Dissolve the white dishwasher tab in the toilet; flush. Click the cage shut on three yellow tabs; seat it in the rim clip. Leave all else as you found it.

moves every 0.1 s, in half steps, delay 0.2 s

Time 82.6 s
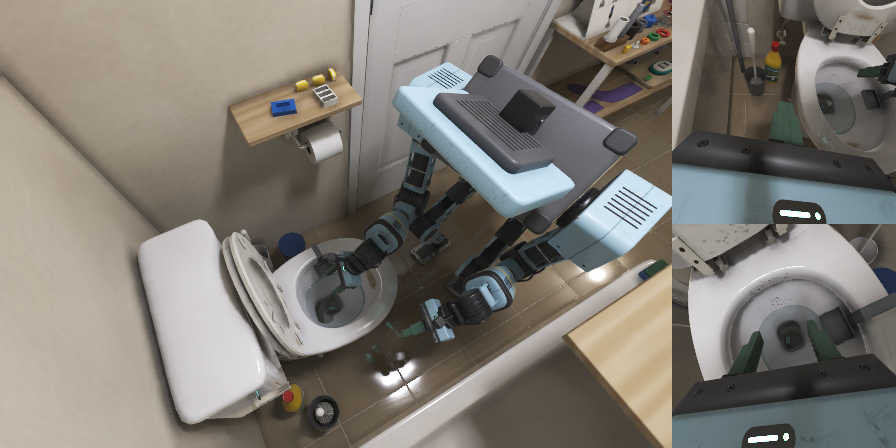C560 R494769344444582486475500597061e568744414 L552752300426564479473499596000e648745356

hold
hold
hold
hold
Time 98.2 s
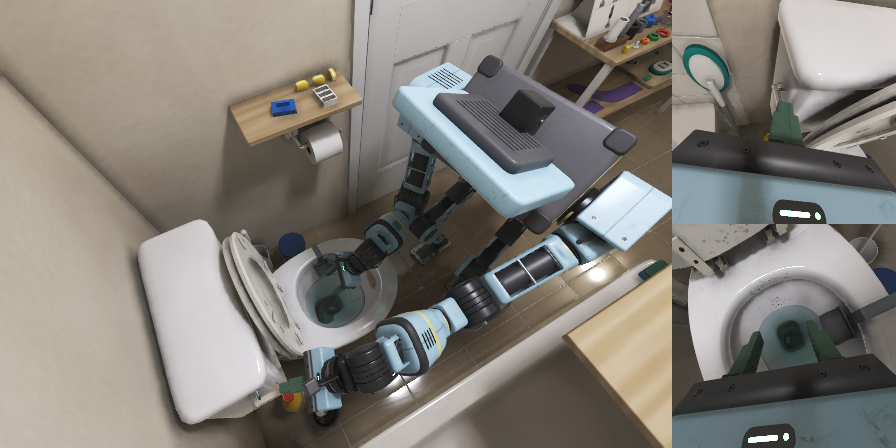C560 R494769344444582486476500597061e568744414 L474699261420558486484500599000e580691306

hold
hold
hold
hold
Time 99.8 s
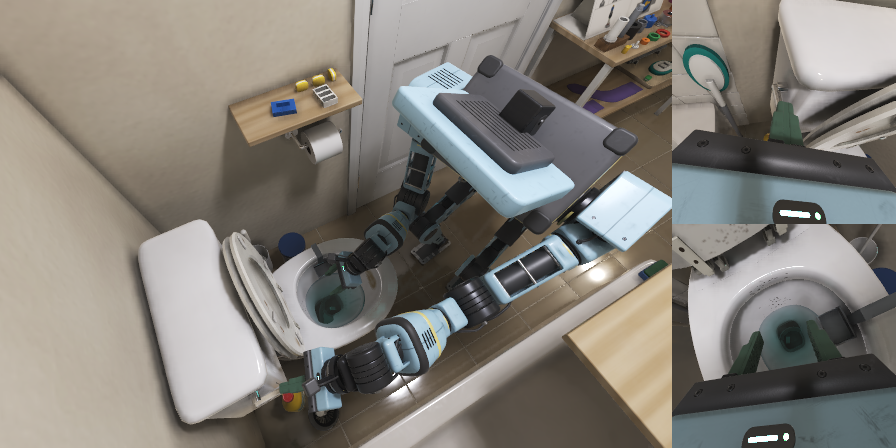C560 R494769344444582486476500597061e568744414 L474699261420558486484500599000e580691306

hold
hold
L488522497
L478542494
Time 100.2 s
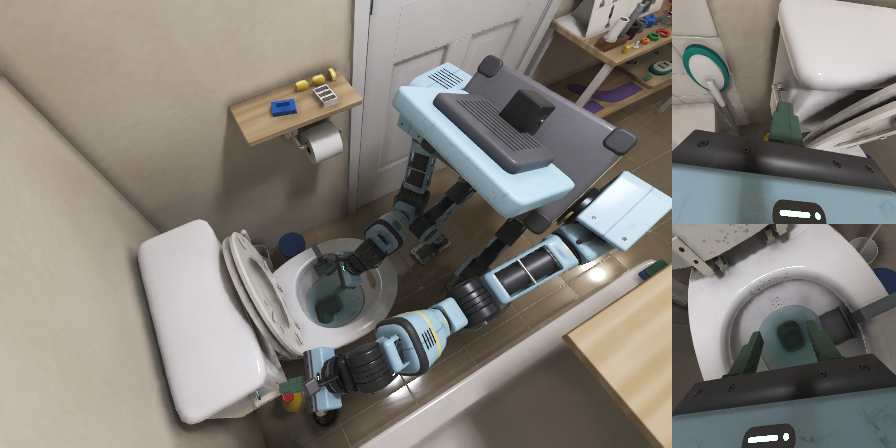C560 R494769344444582486476500597061e568744414 L474699261420558486484500599000e580691306

L481550496
L490544497
L495544497
L495544497
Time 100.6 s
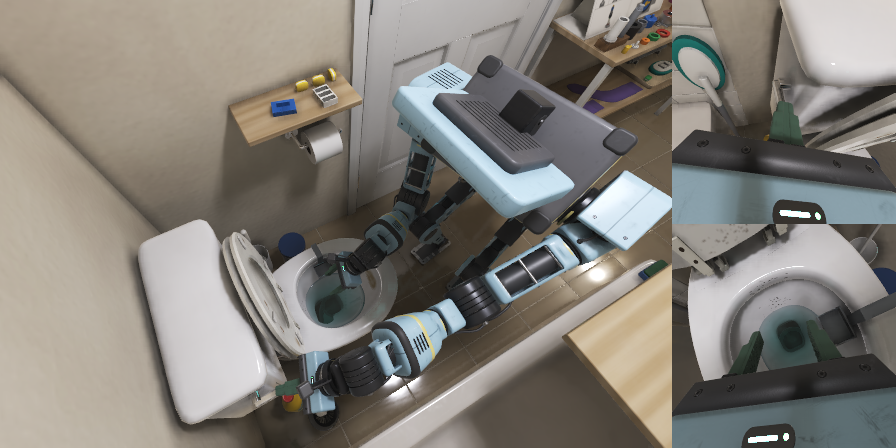C560 R494769344444582486476500597061e568744414 L470708260419558487484500599000e580689306

L495548497
L494546494
L498538496
hold
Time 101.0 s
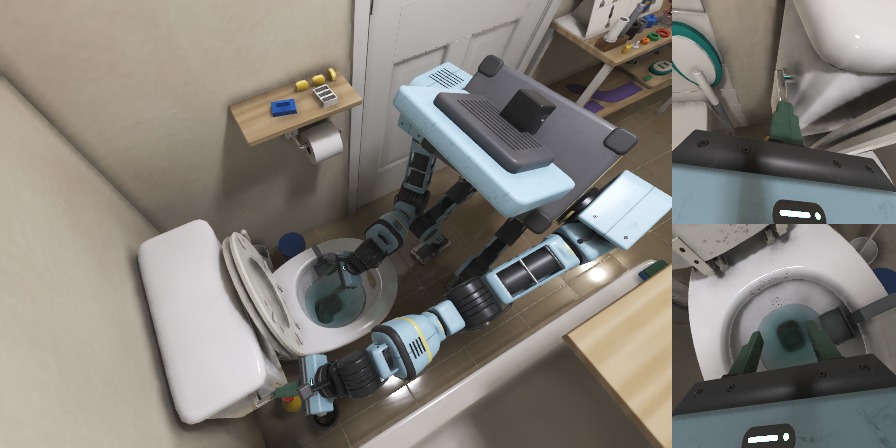C560 R495769344444582486476500597061e568744414 L469715260418556486484501599000e580689305

hold
R494478522501504503500 L505494503
R491450546499508506500 L513460510
R489434561498510508500e504506524 L525436520501500498500e508532510
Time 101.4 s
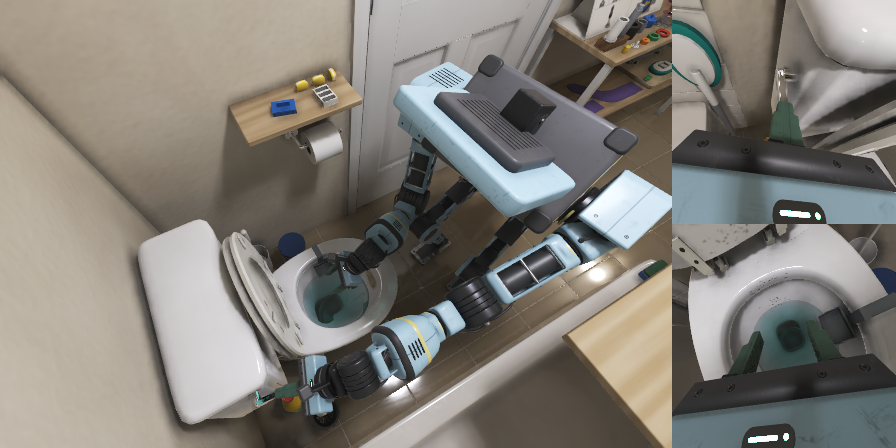C560 R494766348443581487477500597061e568744414 L470712260419557487484500599000e580690305

R489430565499512509500e498504522 L538438530
R489428565499512509500e497504517 L556454538
R490430564499512509500e496502514 L573474546
R489438557500510507500e494500510 L585498549501500498540
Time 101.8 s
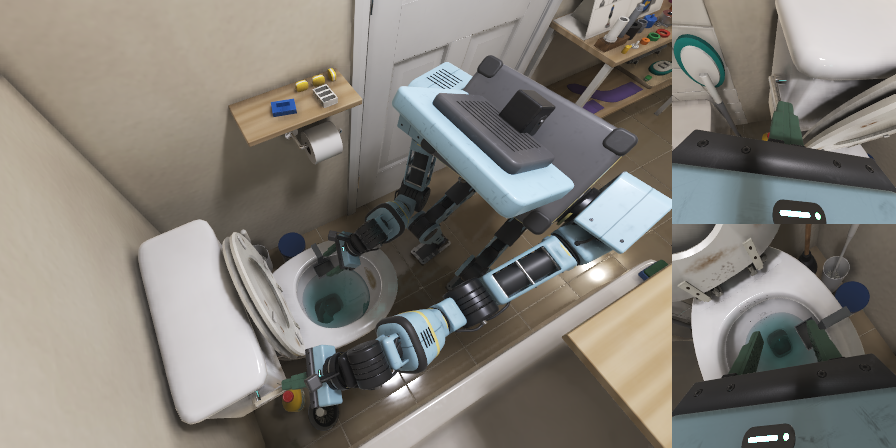C560 R492752360437577490484500599061e569745419 L477701265419557486484500599000e583699309

R492446549499508506500e491500507 L591512550501500498540
R494462536500506504500e492500505 L591530550499500497540
R497482517 L586550547499498497540
L584566543502496497532
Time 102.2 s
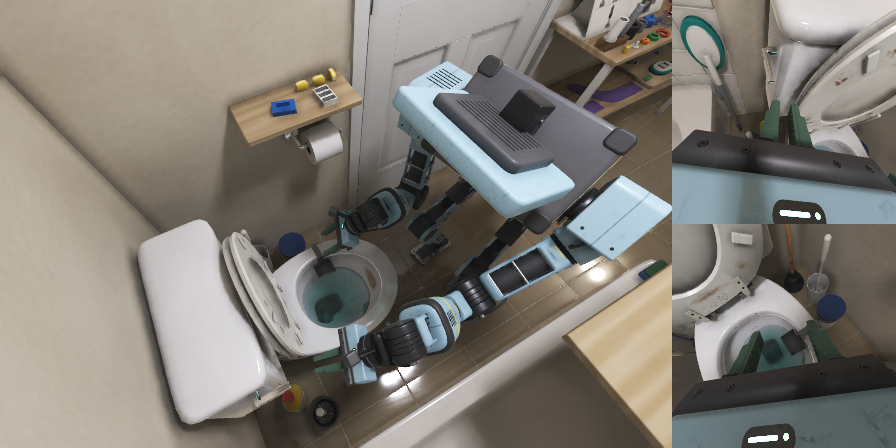C560 R490741370434574493490500600061e568745422 L496703276420558486483500599027e591717318

L578576540
L577576539500498496500e572564551
L578578537500496496500e578558549
L576576536500496496500e580550553
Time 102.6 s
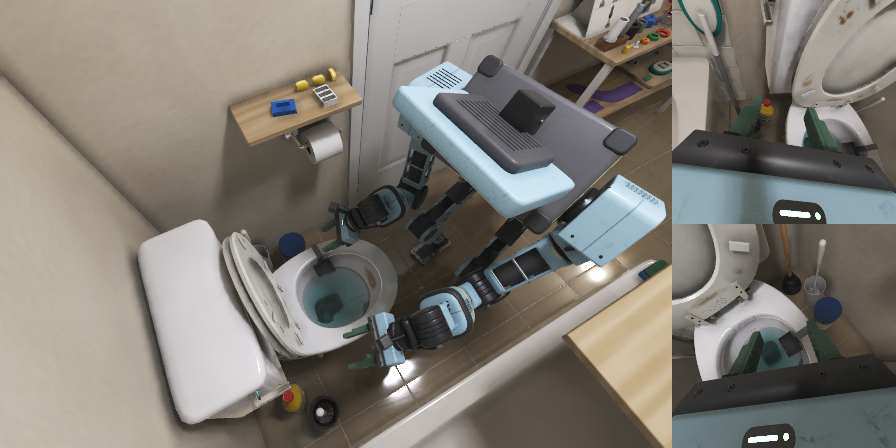C560 R490740371433574494491500600061e567745421 L514718284421559484481500598059e605732329

L575578538500496496500e583544557
L575576538502496497500e585536556
L576578536502496497500
L574576535500496496500
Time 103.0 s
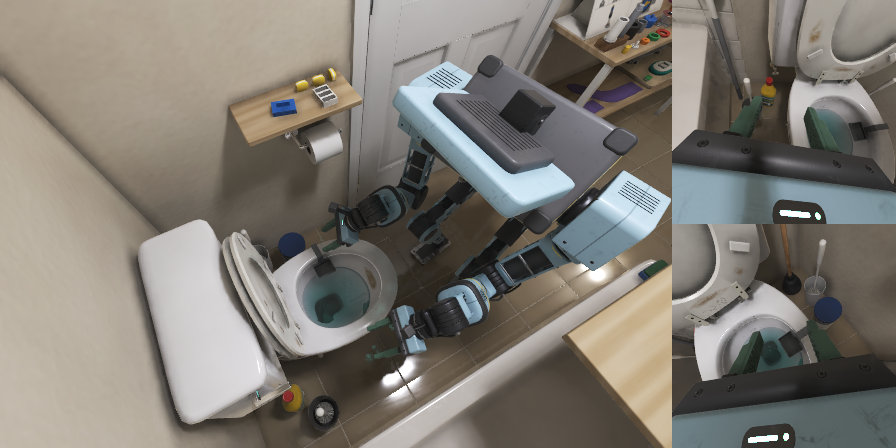C560 R490740371433574494491500600061e567745421 L530735292423562482477500597059e624742342

L575578538
L568570534502498497500e589506549
L556556527502496497500e572502536
L538538518e547498526
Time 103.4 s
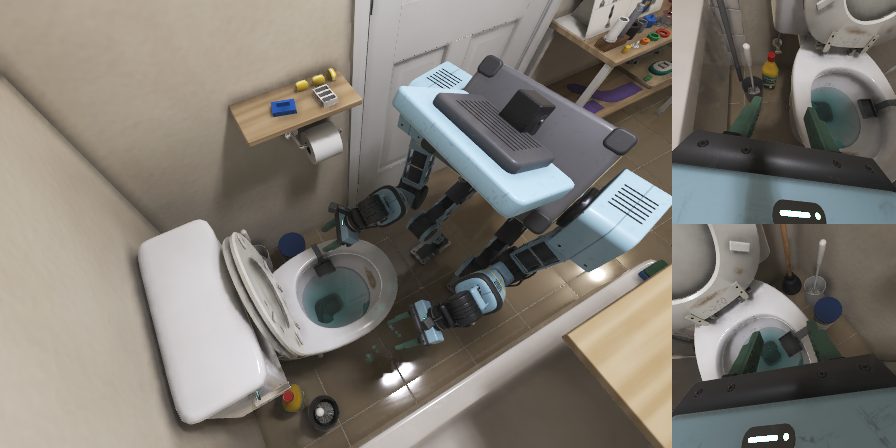C560 R490740371433574494491500600061e568745421 L546751300425564480475500597059e643745354

L518518509
L503504502
hold
hold
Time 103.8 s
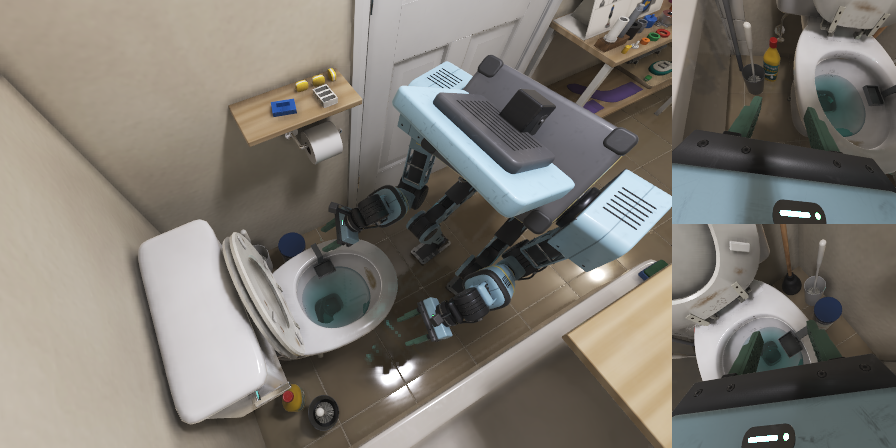C560 R490740371433574494491500600061e567745421 L551756303426564480474500596059e650745358

R500498500
R500494500 L500494500
R500486500e500486500 L500486500e501486498
R500478500e502474504 L498478499e503476499
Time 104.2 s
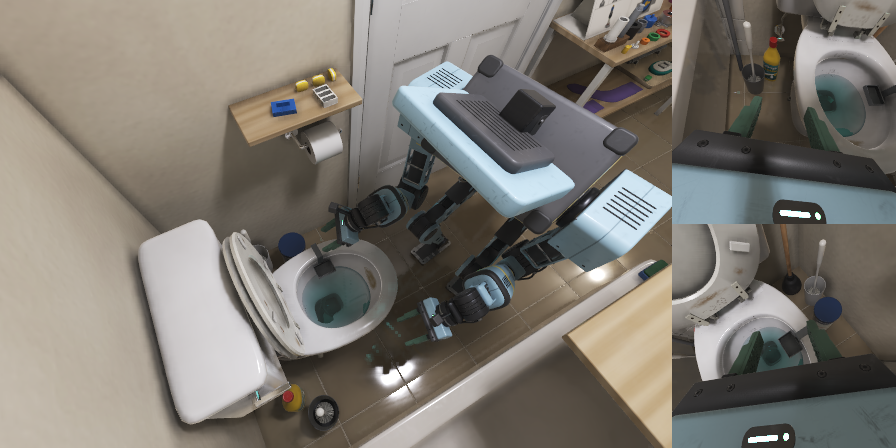C560 R490740371433574494491500600061e567745421 L551755303426564480474500596059e649745358

R500472500e504466505 L498472499e503468499
R500470500e504464505 L500468500e502464501
R500462500e504456505 L500462500e503458502
R500456500e502452504 L500456500499500502500e502454501
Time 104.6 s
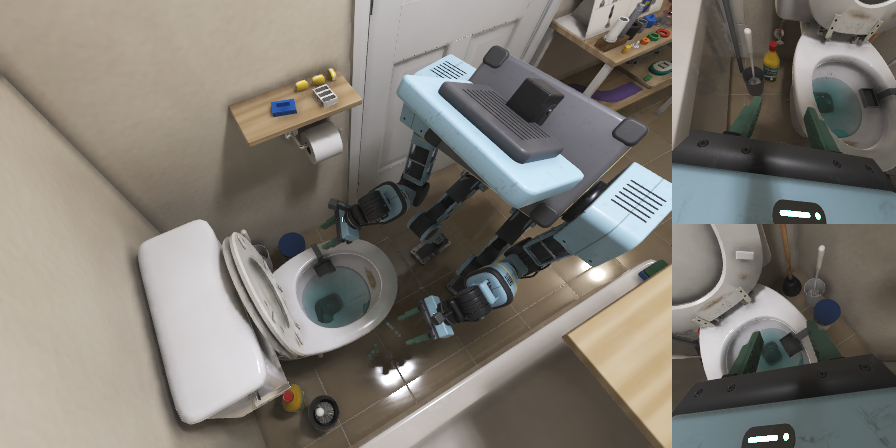C560 R490732371433574494491500600061e568738422 L551748303426564480474500596059e650738357

R500450500499500502500e502450501 L501450498e500454500
R500448500e501452498 L501448498e498456499
R500452500e501454498 L500452500e498456499
R500458500e500454500 L500458500e500458500
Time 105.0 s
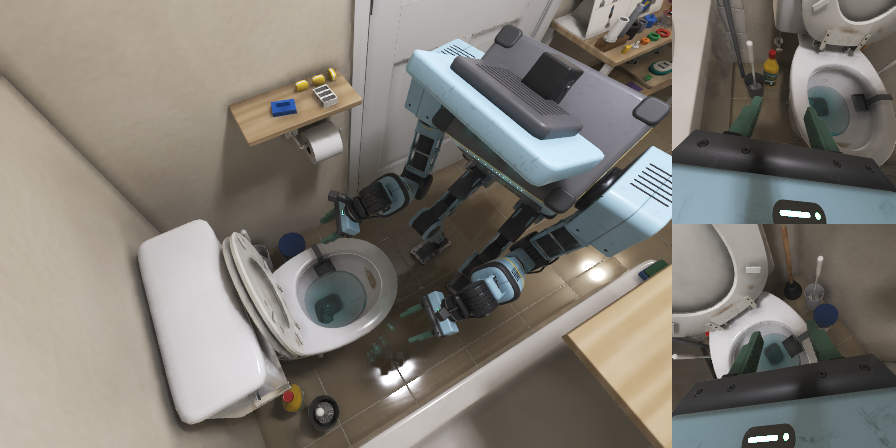C560 R490722371433574493491500600061e568728422 L551738302426564479474501596059e650728357

R500462500e501456503 L500462500e500458500
R500462500e501456503 L500462500e500458500
R500460500e501456503 L500460500e500458500
R500458500e500456500 L500458500e501458498
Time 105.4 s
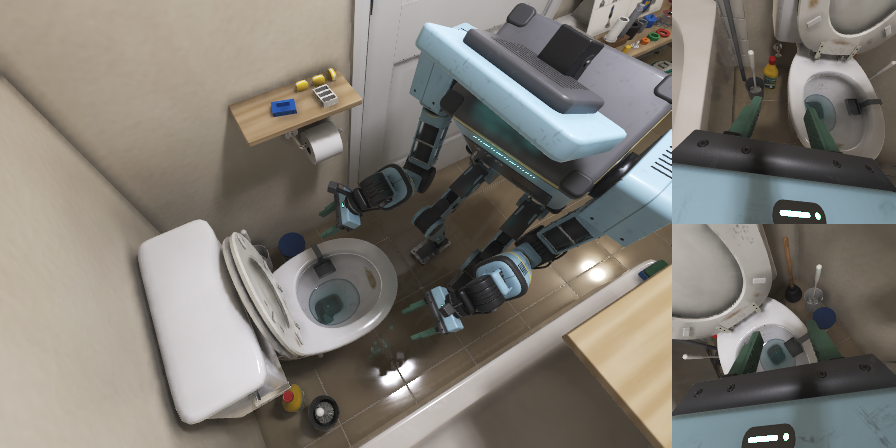C560 R490713371433574493491500600061e568718422 L551729302426564479474501596059e650719357

R500458500e500456500 L500456500e499458497
R500460500e500458500 L500460500e500460500
R500462500e500460500 L500462500e500462500
R500462500e500460500 L500462500e500462500
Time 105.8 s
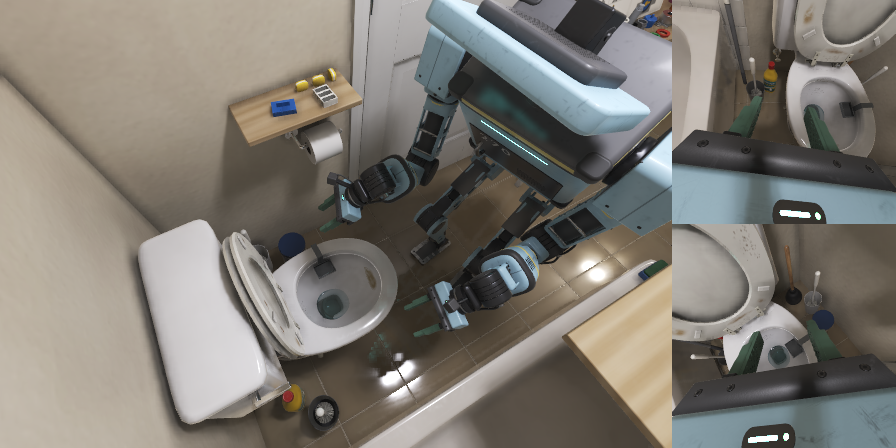C560 R490704371433574493491500600061e568709422 L551720302426564479474501596059e650710357

R500458500e498460499 L500458500e498462499
R500460500e498460499 L500460500e498462499
R500460500e498460499 L498460499e498462499
R500462500e498460499 L498462499e499462497
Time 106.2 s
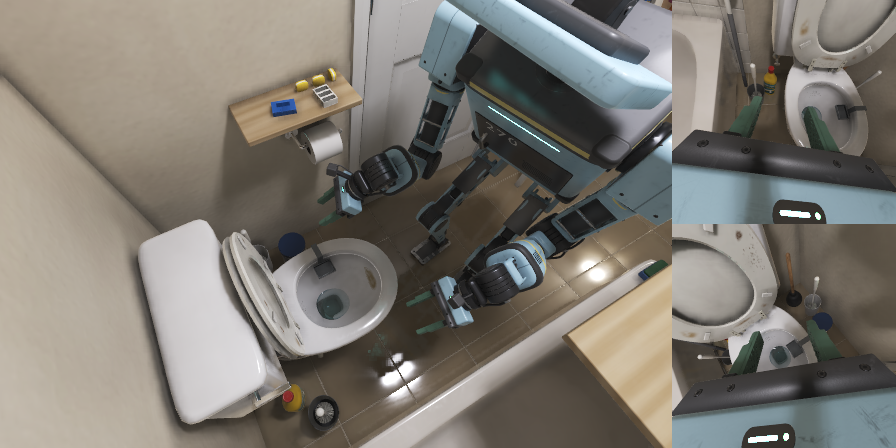C560 R490695371433574493491500600061e568700422 L551711302426564479474501596059e649702357

R500460500e498460499 L500460500e499462497
R500460500e498460499 L500460500e500462500
R500460500e500460500 L500462500e500462500
R498462499e500460500 L500462500e500462500
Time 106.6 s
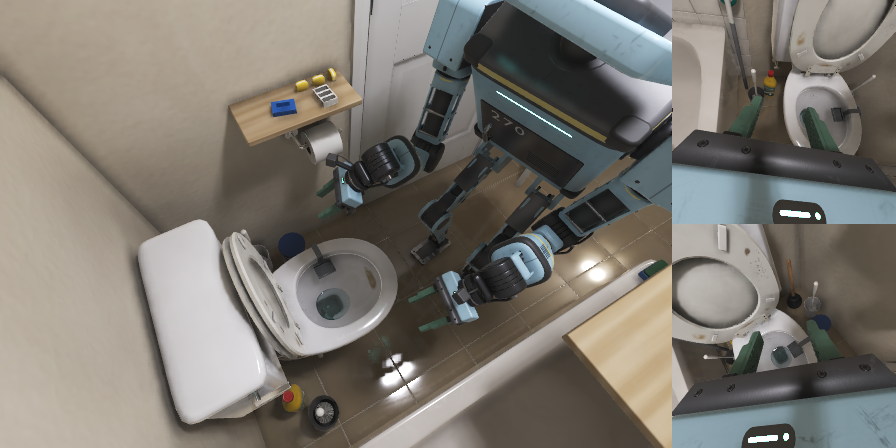C560 R490687371433574494491500600061e568691422 L551702302426564479474501596059e649694357

R499462497e500460500 L500460500e501462498
R501458498e498458499 L500456500e498460499
R500456500e500458500 L500456500e498460499
R500456500e500456500 L498456499e498458499
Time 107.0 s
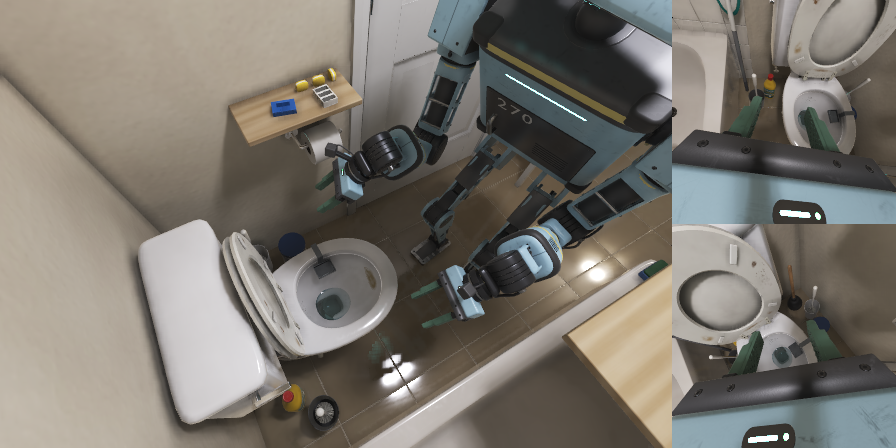C560 R490676370433574493491500600061e568682422 L551692302426564479474501596059e649685357

R500456500e500454500 L498456499e500456500
R500456500e501454503 L500456500e500456500
R500456500e501454503 L500456500e501456498
R500460500e502454504 L498460499e503456499
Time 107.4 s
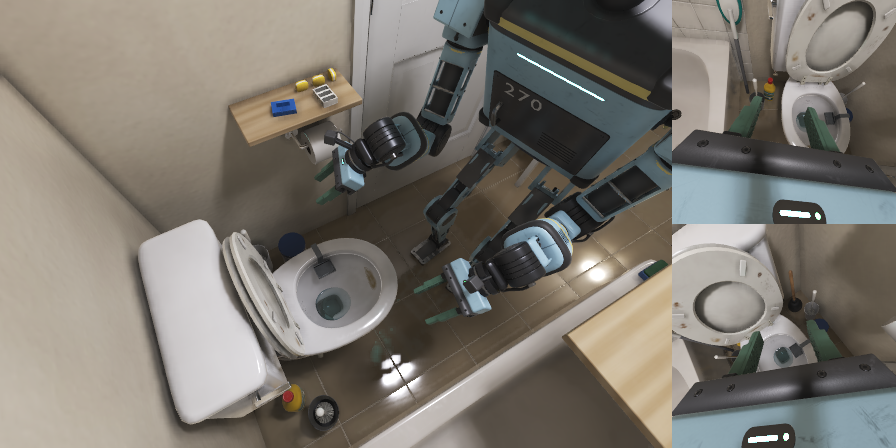C560 R490668370433574493491501600061e568672422 L551683302426564479474501596059e649676356

R498456499499500502500e502452504 L498456499499500502500e503454499
R498458499e502452504 L501458498e507454497
R500458500e502450504 L501458498e508454491
R500456500e502450504 L500458500e509454489
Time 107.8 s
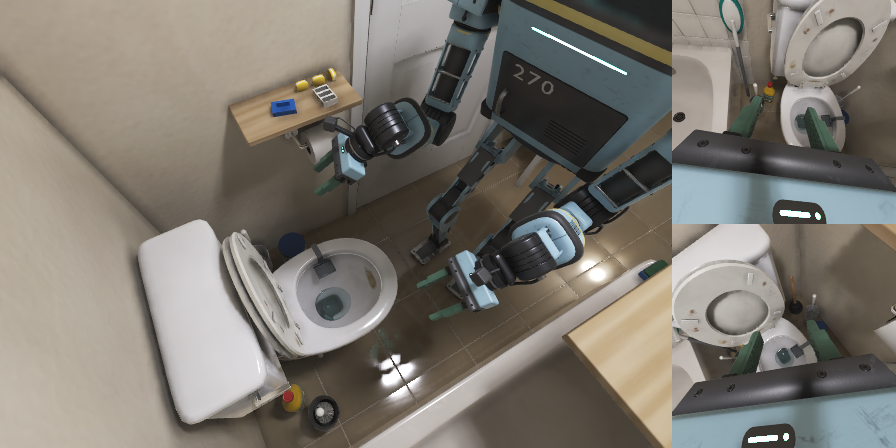C560 R489659370432573493491501600061e568662423 L551674302425563479474501596059e650666356

R500458500e504448505 L500458500e508452491
R500460500e505448508 L500460500e507450497
R502462501e505448508 L502462501e504450500
R502466501e507448509 L502464501e506452501
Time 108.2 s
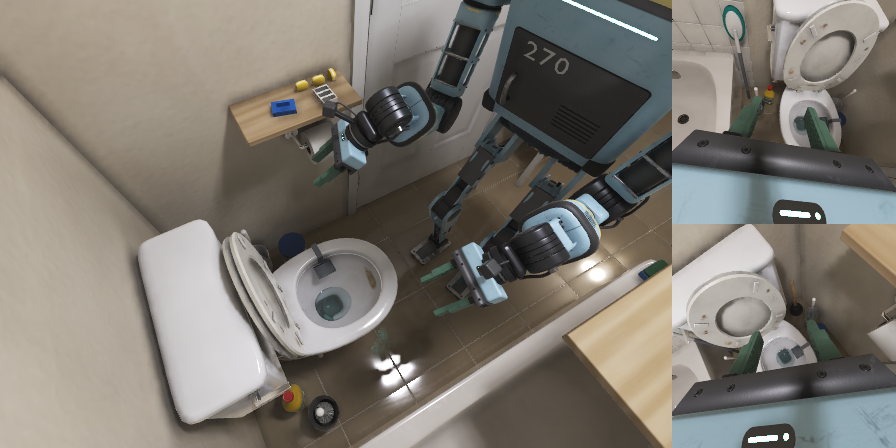C560 R489648370432573493491501600061e569651424 L550664302425563479474501596059e651655354

R502472501e507448511 L502472501e507452500
R502478501501500498500e504454512 L502478501501500498500e508458498
R502490501e505470508 L503490502e507472500
R502498501501500498500e504484505 L503498502501500498500e504486500
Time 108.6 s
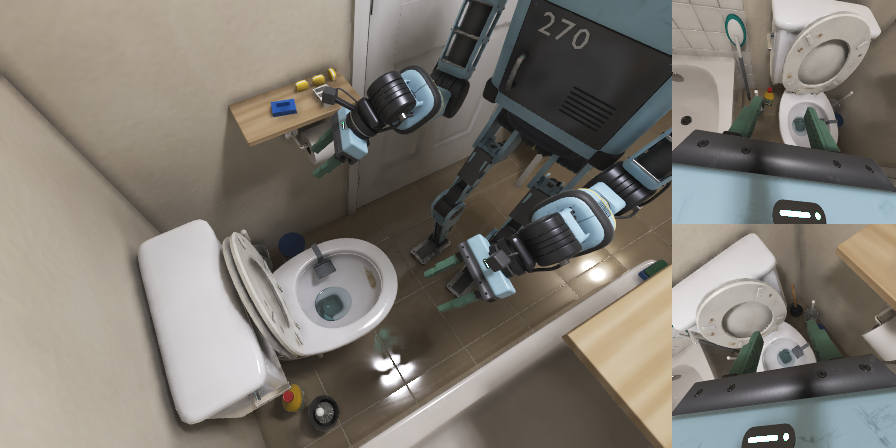C560 R490643370432573493491501600061e570640426 L551658302425563479474501597059e653645354

R502502501501500498500 L503504502501500498500
R500498500
R500498500
L498492499
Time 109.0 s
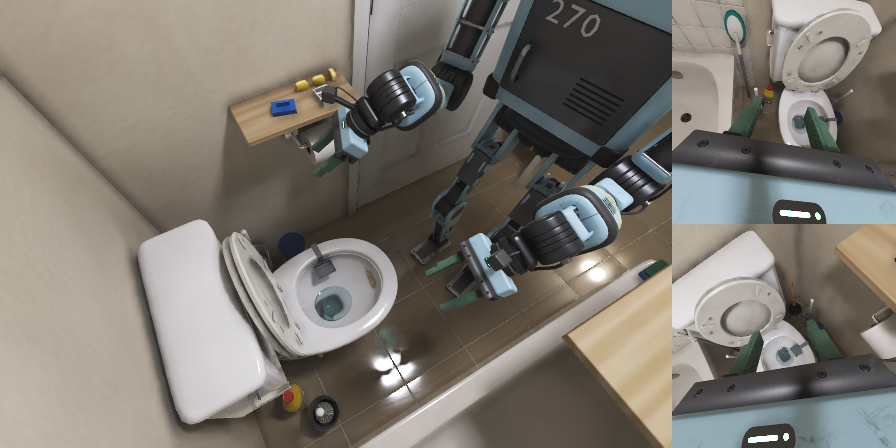C560 R490644371434574494491500600061e571638427 L552660303426565480474500597059e654644355

hold
R499496502500500500461
R501494522498510499500
R504492551498522496500
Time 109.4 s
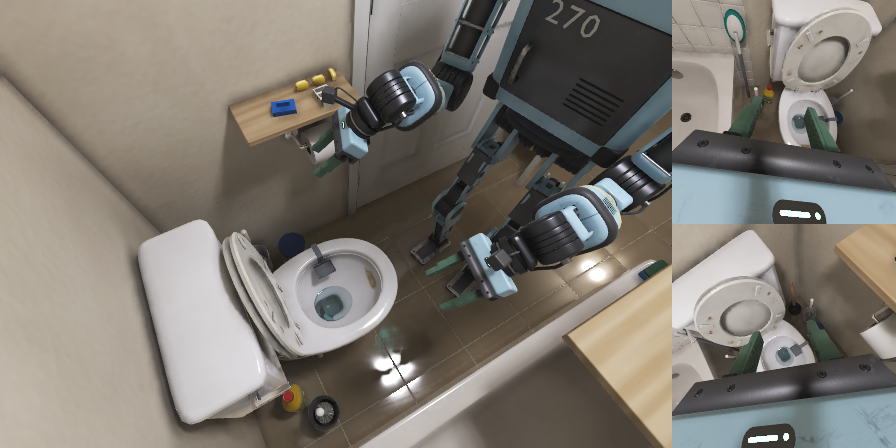C560 R490644371433574494491500600056e571638427 L551659303426564480474500597059e654644355

R506492579496534495500e533506496
R508490598496542495500e537506492
R512490608497546493500e526506499
R512490612495548492500e513504506
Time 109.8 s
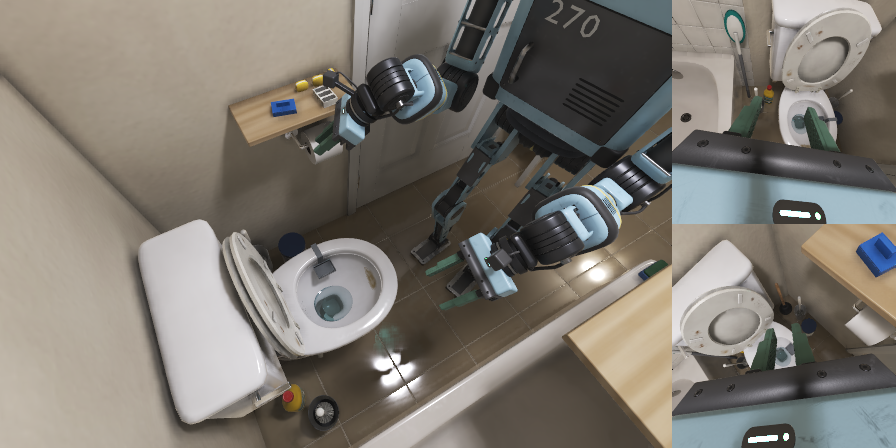C560 R491642386436576507514503599022e577640427 L551659303426564480474500597059e654644355

R512490612495550492500e505502508
R513492610498550492500e499502506
R513492610498548492500
R513490610495548492500e498498496
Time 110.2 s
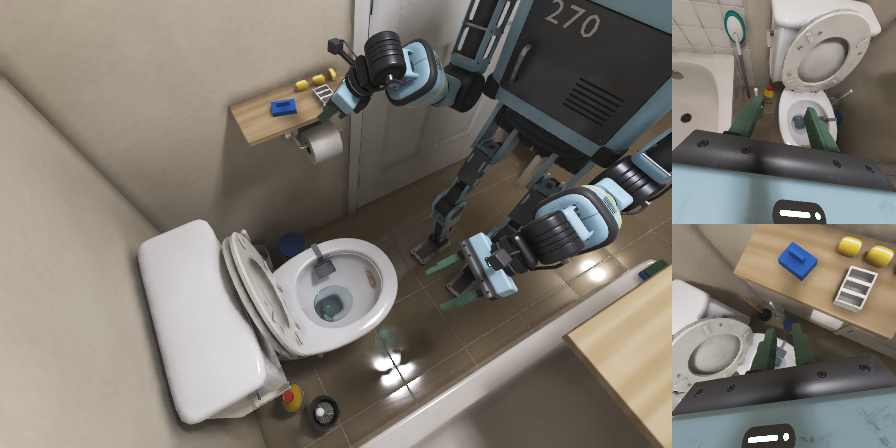C560 R494640411447581526549504587022e578640429 L551659303426564480474500597059e654643355

R514488609495548492500e496494488
R516490610497550493500e491492480
R515492607497548493500e485490479
R515492600498546492500e477486477
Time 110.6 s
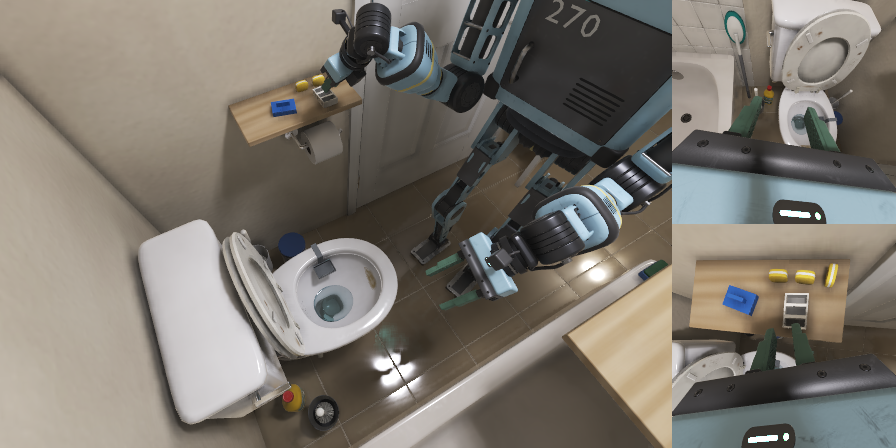C560 R498639437466585541579503561022e578640427 L551659303426564480474500597059e654643355

R512490582499538495500e476482474
R509494559499528495500e482484473
R505496534499516497500e488488481
R502498513
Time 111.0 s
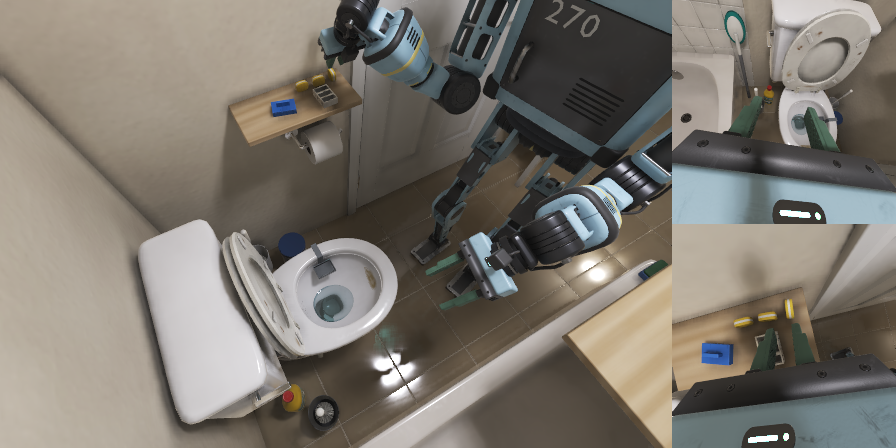C560 R500637452480587545591500540022e573636421 L551659303426564480474500597059e654643355

hold
hold
R494522510497500498500
R488544521490500497500
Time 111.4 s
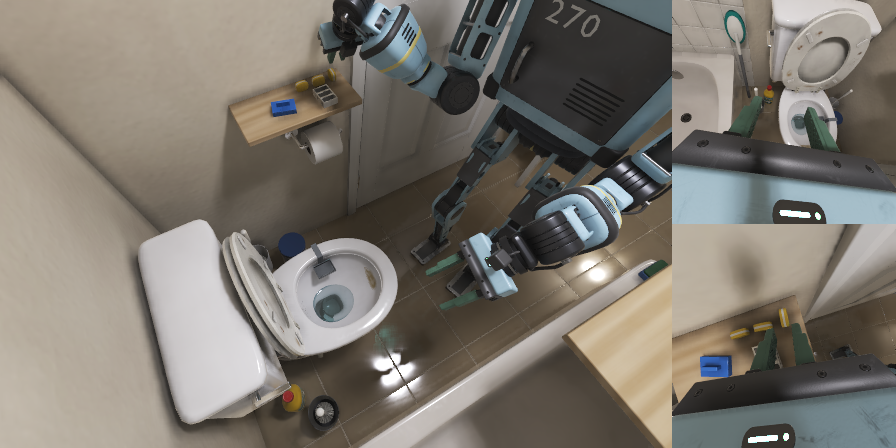C560 R500637454481587546592500538022e573636421 L551659303426564480474500597059e654643355

R487554525489502496500
R488550523490502497500
R490544520
R492534516
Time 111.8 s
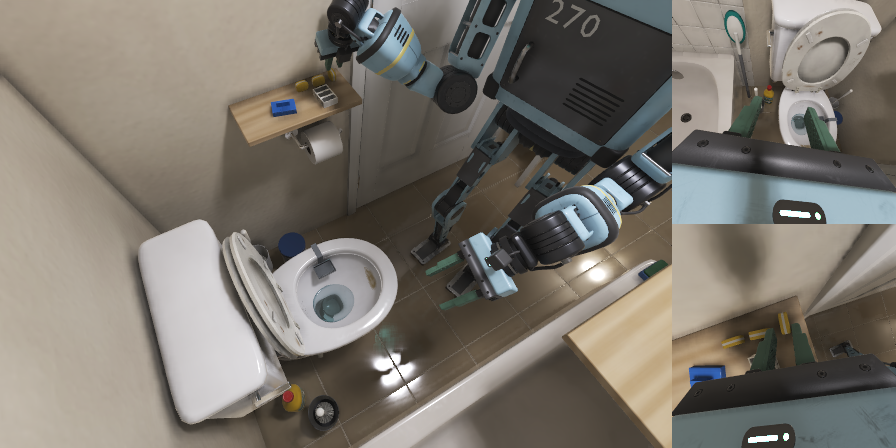C560 R498648459484590540593500537022e572637423 L551659303426564480474500597059e654643355

R497520510
hold
hold
R500498500500500500487
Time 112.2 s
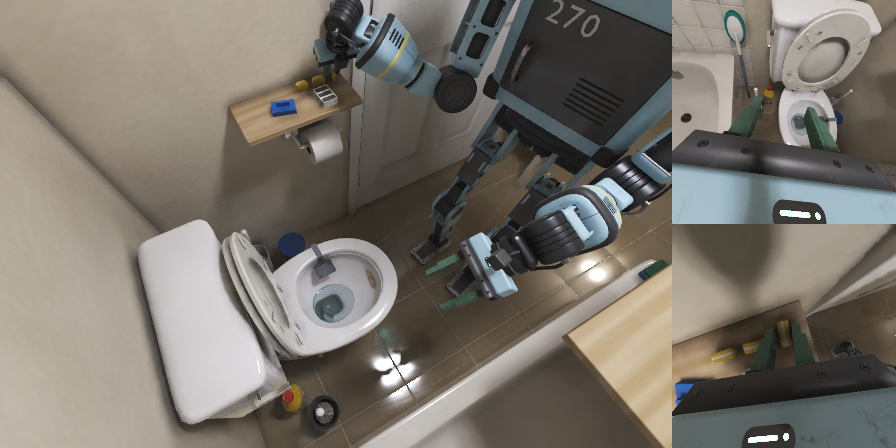C560 R497653461484591539593500537022e573638424 L551659303426564480474500597059e654643355

hold
R499500502
hold
hold
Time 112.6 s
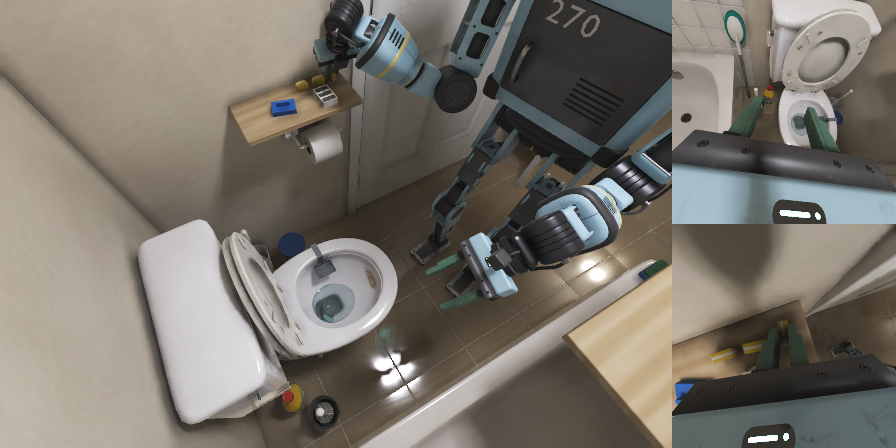C560 R497653461484591539593500537013e573638424 L551659303426564480474500597059e654643355

hold
R500470500e485498502
R499442497500502500500e468486483
R496444491500518500500e459468459
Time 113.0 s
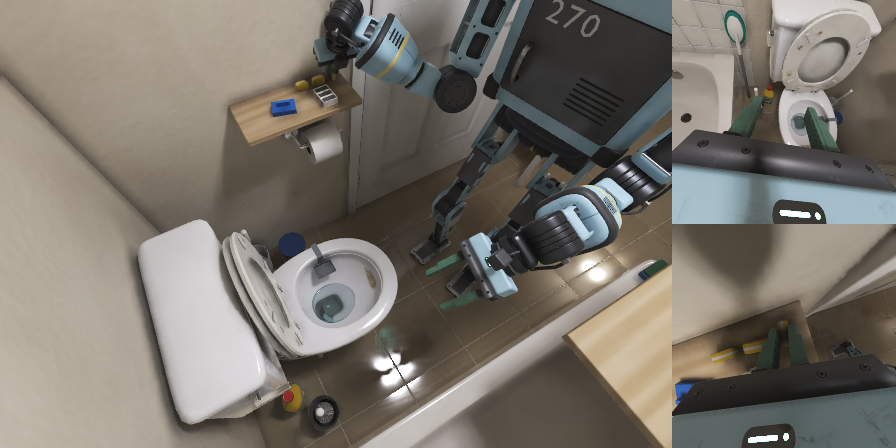C560 R497650461484590540593500537013e572638425 L551659303426564480474500597059e654644355

R491462483500536500500e458454442
R487480476500550500500e459448440
R485496470500558500500
R485502467500562500500e459452459
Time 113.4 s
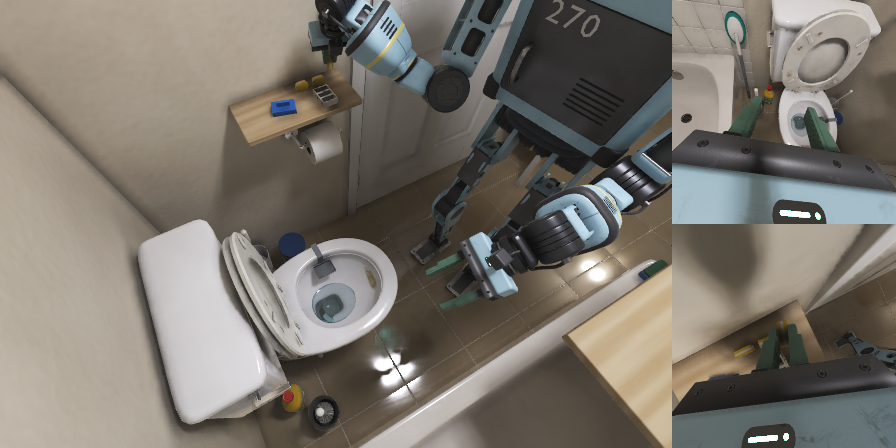C560 R495641457496591542600500509013e563629414 L551659303426564480474500597059e654643355

R485504467500564500500e457442455
R486502466500564500500e455434454
R485502463500566500500e454430460
R485502463500564500500e454424468
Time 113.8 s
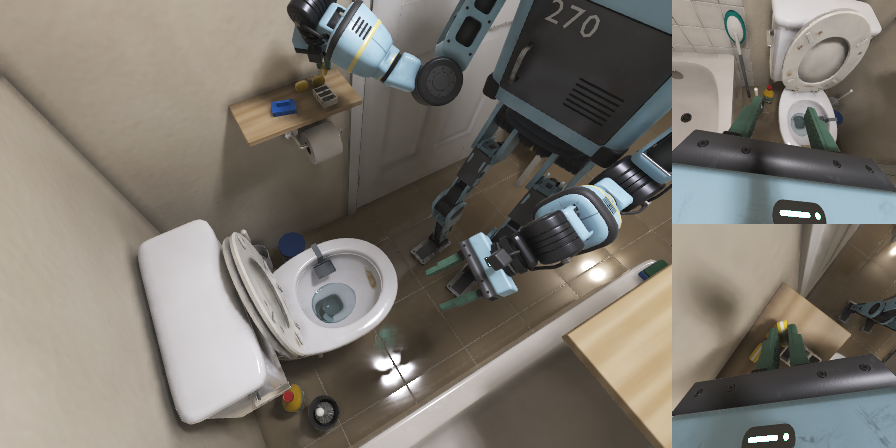C560 R492642451514591540594500467013e554616404 L551659303426564480474500597059e654644355

R484502465502564501500e453420474
R485502467502560501500e455424482
R486504468500554500500e460436490
R488500474499542502500e470448496
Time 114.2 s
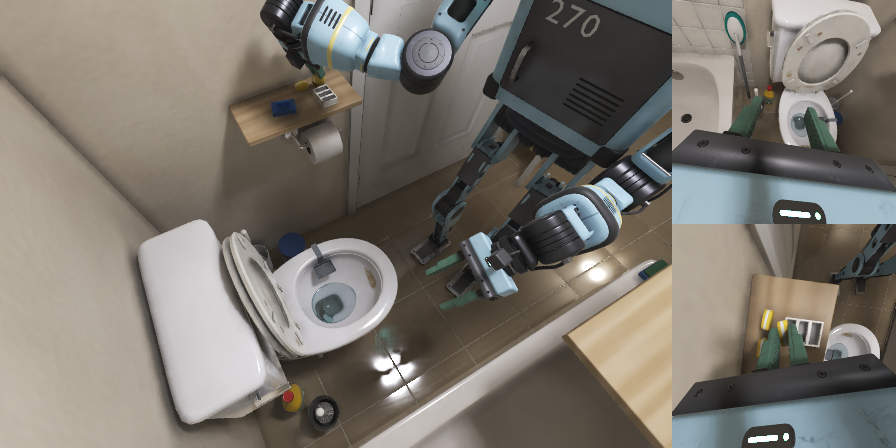C560 R489642443531590530569500427013e544600399 L551659303426564480474500597059e654643355

R491500483499528502500e480460498
R497498493500514500500e489478498
R499500497500504500500
R500500500
